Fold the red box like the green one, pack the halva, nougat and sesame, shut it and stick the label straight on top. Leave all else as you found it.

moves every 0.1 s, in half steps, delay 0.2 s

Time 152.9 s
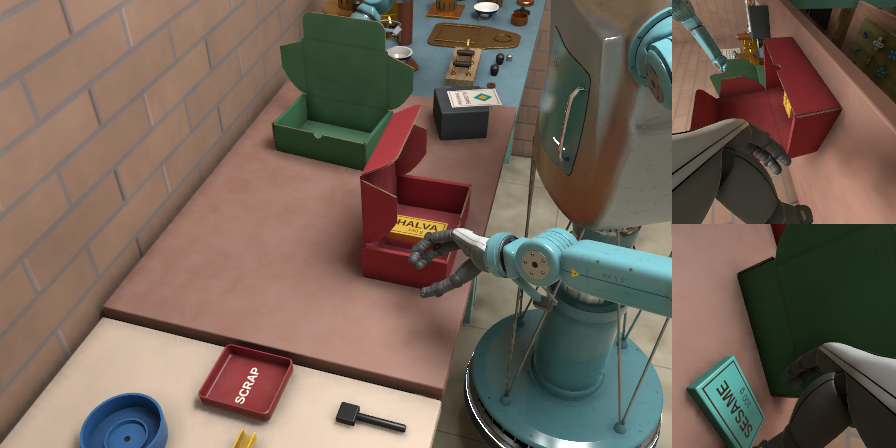C540 R489695623451587512476500403080t515499624i521595625m504594625e580625631 L522688441420560498507505400050t515486624i521421626m504421625e612634374

R497550502496500490500
R498542501
R500532500
R502518499
hold
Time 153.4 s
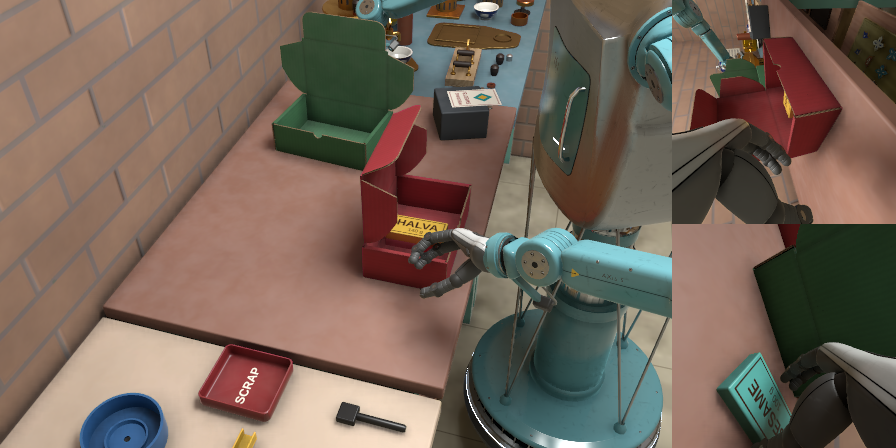C540 R489707624457590509476498403076t515502624i521593625m504593625e573633625 L522688441420560498507505400050t515486624i521421626m504421625e612634374

hold
R500500500t500504500i500497500m500497500
Rt500506500i500495500m500495500
Rt500506500i500495500m500495500
R500502500t500505500i500495500m500495500
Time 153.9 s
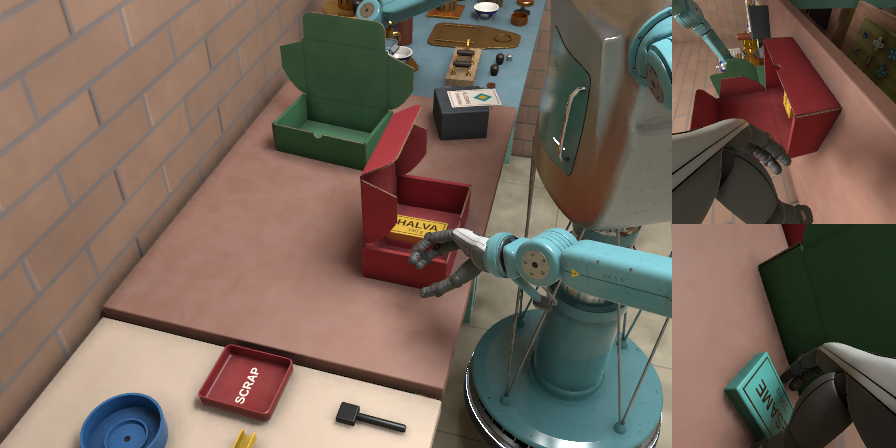C540 R489709623457590509476499403072t515504624i521591625m504591625e573634624 L522688441420560498507505400050t515486624i521421626m504421625e612634374

Rt500505500i500495500m500495500
R500500500t500505500i500495500m500495500
Rt500505500i500495500m500495500
Rt500499500i500495500m500495500
Rt500503500i500499500m500499500
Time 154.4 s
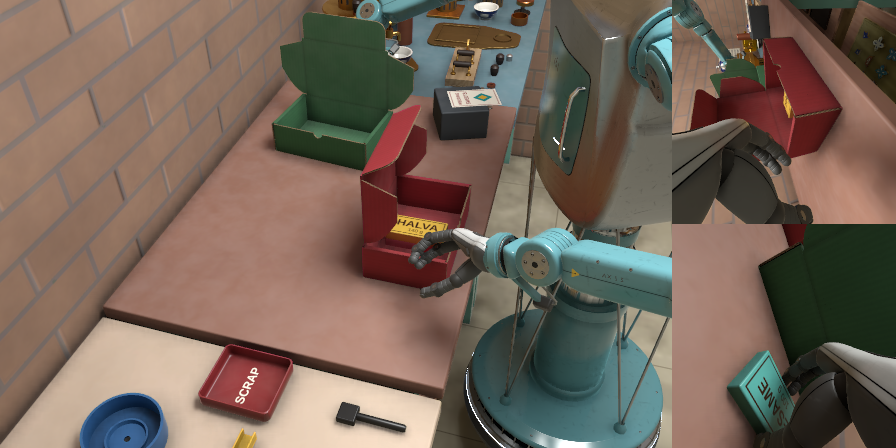C540 R489709623457590509476499403057t515511624i521583625m504583625e573634624 L522688441420560498507505400050t515486624i521421626m504421625e612634374

Rt500508500i500497500
Rt501514499i500495500m500499500
Ri500494499m500497499
Rt500512499i500492499m500495499
Ri500491499m500494499
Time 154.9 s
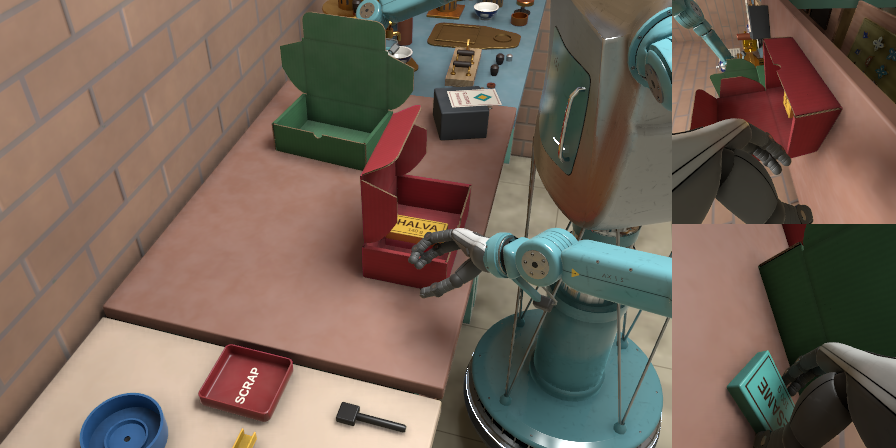C540 R489709624457590509476499403055t515513624i521582626m504583625e573634624 L522688441420560498507505400050t515486624i521421626m504421625e612634374

R500502500t500512499
hold
hold
hold
R500462500
R504424500
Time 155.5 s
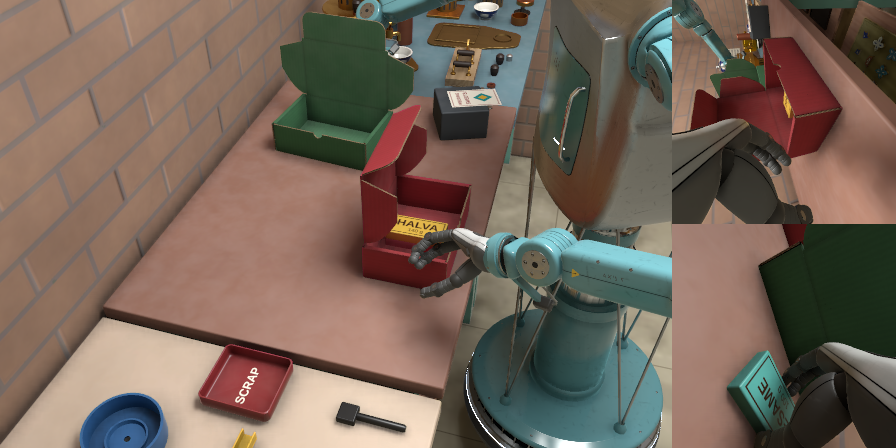C540 R489709624457590509476499403054t515513624i521582625m504582625e573634624 L522688441420560498507505400050t515486624i521421626m504421625e612634374

R516404500
R533410496
R548418494
R559422492
R565426491
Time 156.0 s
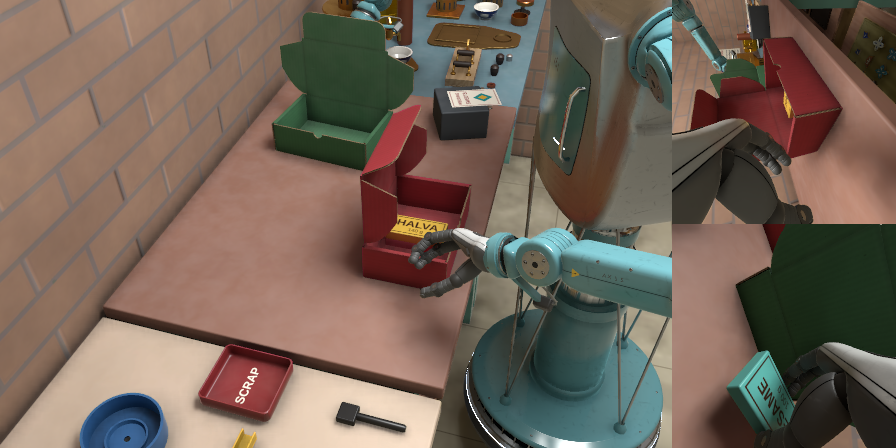C540 R492693623457590510476499403054t515513624i521582625m504582625e581624632 L522688441420560498507505400050t515486624i521421626m504421625e612634374

R560430491
R538456493
R514484496
hold
hold
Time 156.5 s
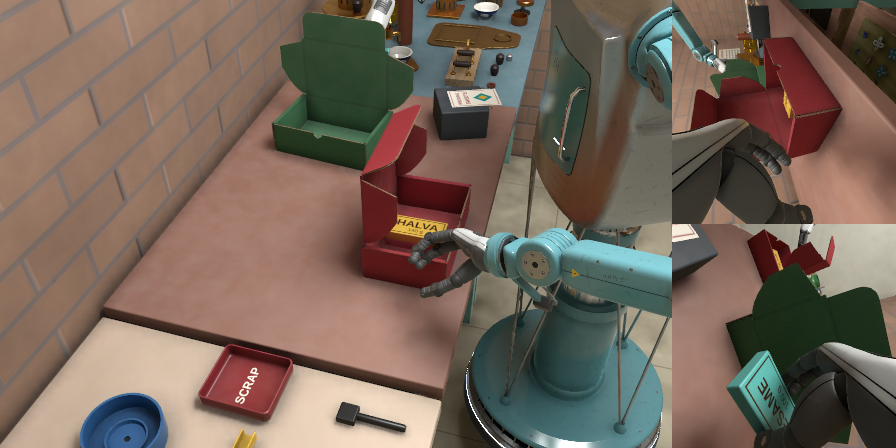C540 R506675621457590510476499403054t515513624i521582625m504582625e596606638 L522688441420560498507505400050t515486624i521421626m504421625e612634374

hold
B499504496
B496513487
B492526474
B489539461
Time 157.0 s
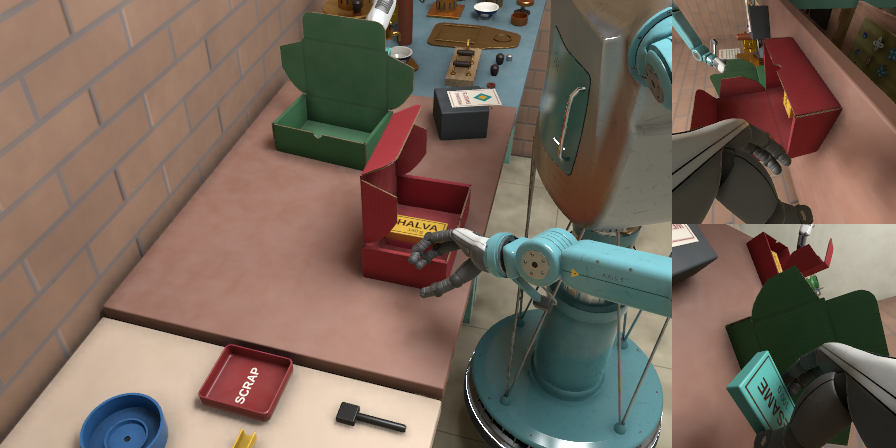C540 R507675621457590509475498403054t515513624i521582625m504582625e597606638 L522688441420560498507505400050t515486624i521421626m504421625e612634373

B486549450
B485556444
B485558441
Rt502512499m500496500 B485557443
B486552447
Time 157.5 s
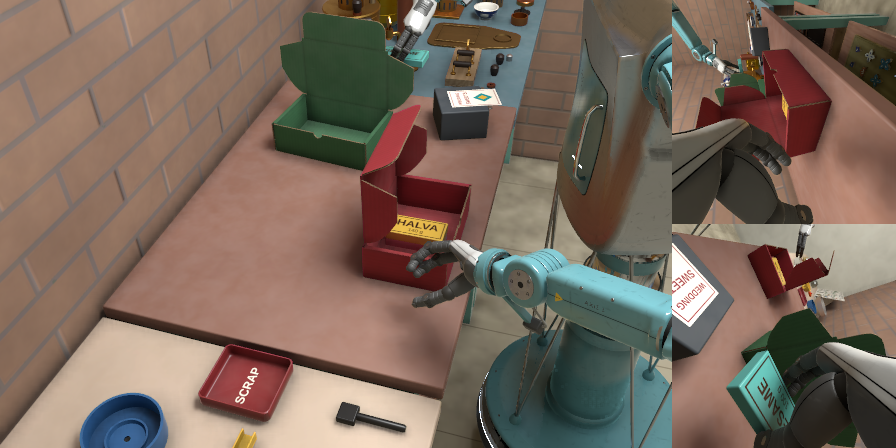C540 R529675616459590515463498407054t515513624i521582625m504582625e623606618 L520688436421560508494505400050t515486624i521421626m504421625e598634355

B488544455
B491532466
B494519480
hold
hold
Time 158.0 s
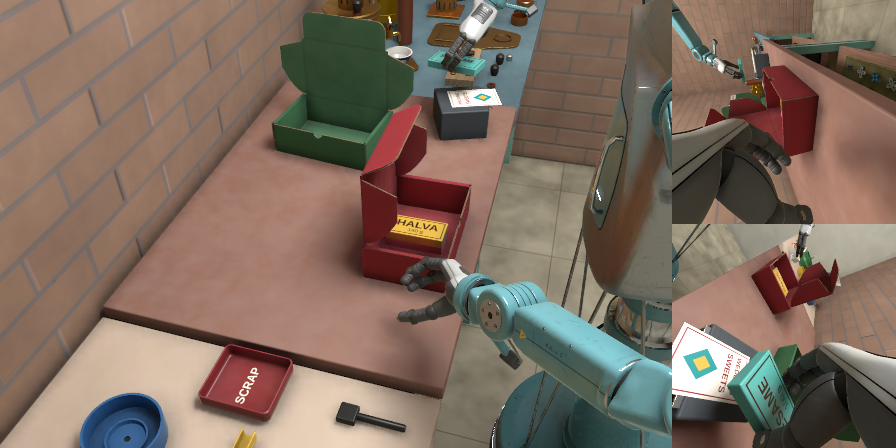C540 R560675603463590523445499417054t516512624i521582625m504582626e650606589 L515688428424560525473505404050t515486624i521421626m504421625e577634335

hold
Rt499513499
hold
hold
hold
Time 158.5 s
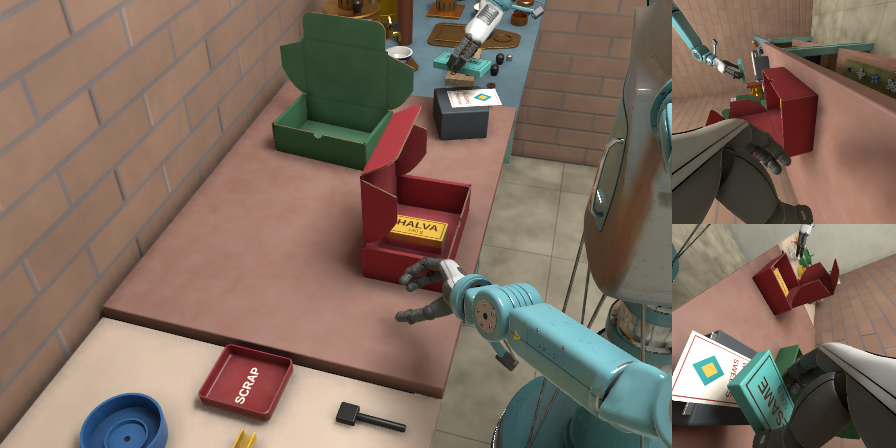C540 R562675603463590524444499417054t516512624i521582625m504582626e652606588 L515688428424560525472505404050t515486624i521421626m504421625e576634334

R498500454500498500500
R493498408500494500500
R494498382500492500500
R492496383500494500500
R493498385500494500500
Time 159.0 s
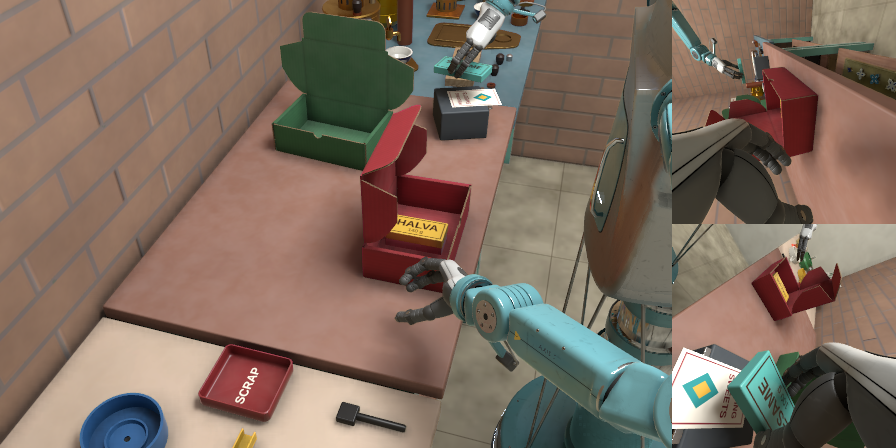C540 R561675594463590523445499416054t515513625i521582625m504582626e653604587 L515688428424560525472505404050t515486624i521421626m504421625e576634334

R491500386500492500500
R490506384497492499500
R488514385497494499500
R488520388500494500500
R489526390500494500500
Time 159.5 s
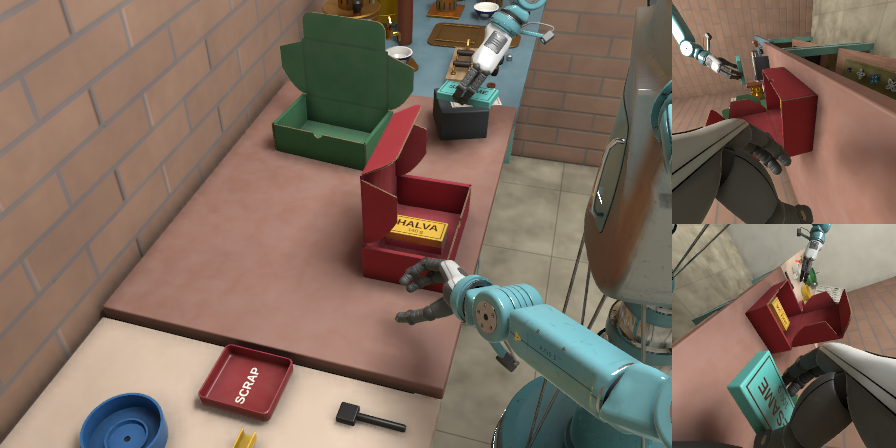C540 R559676564462590521451499413054t515513625i521582625m504582626e653605587 L515688428424560525472505404050t515486624i521421626m504421625e576634334

R487528391500492500500
R487530391500492500500
R487530391500494500500
R487528391500494500500
R486520389500494500500
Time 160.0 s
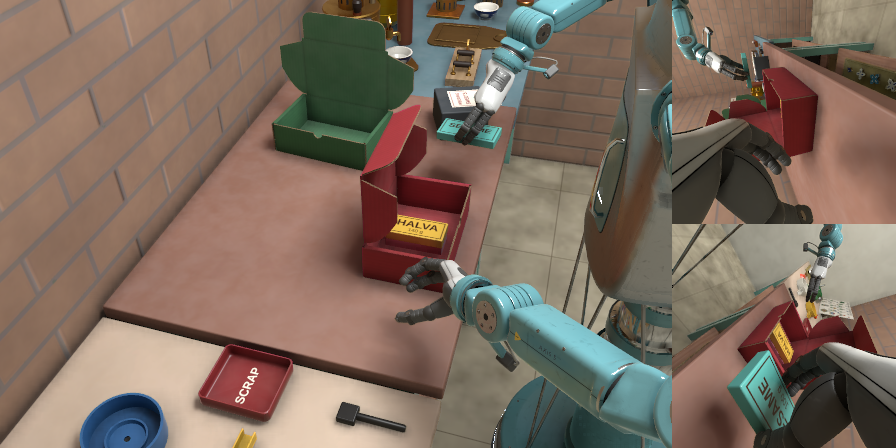C540 R556682535461590519456499410054t515513625i521582625m504582626e642624586 L515688428424560525472505404050t515486624i521421626m504421625e576634334

R483510388498492501500e433584452
R475492394498492501500
R461478402500494500500
R438486418500494500500
R417504433500492500500
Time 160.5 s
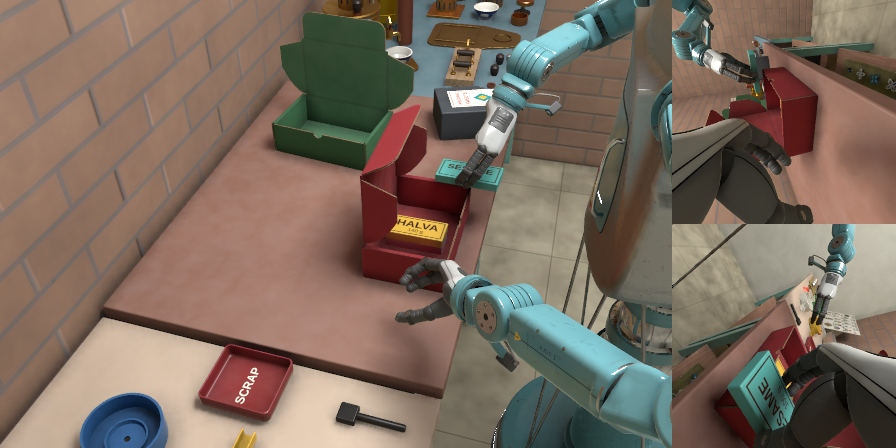C540 R551686506459590516461499408054t515513625i521582625m504582626e625647575 L515688428424560525472505404050t515486624i521421626m504421625e576634334

R403516445498492501500
R408518449498494501500
R441512468
R477504489
R498500501
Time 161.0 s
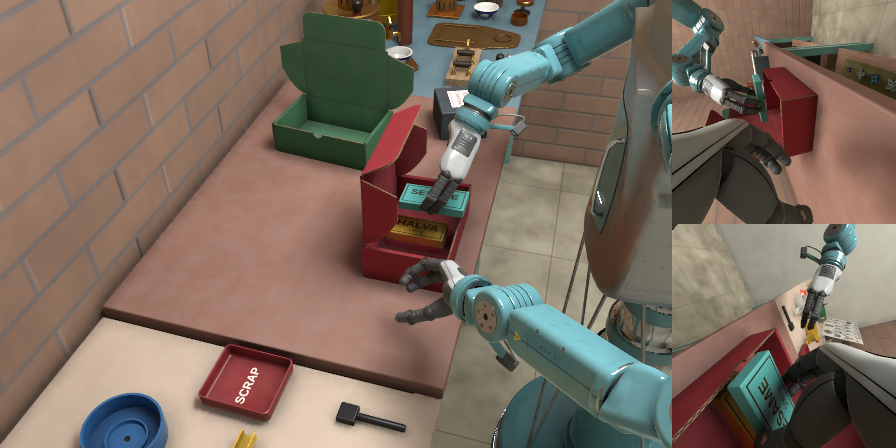C540 R530687489459590514467499406054t515513625i521582625m504582626e602655559 L515688428424560525472505404050t515486624i521421626m504421625e576634334

hold
hold
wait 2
R499500503
hold
hold
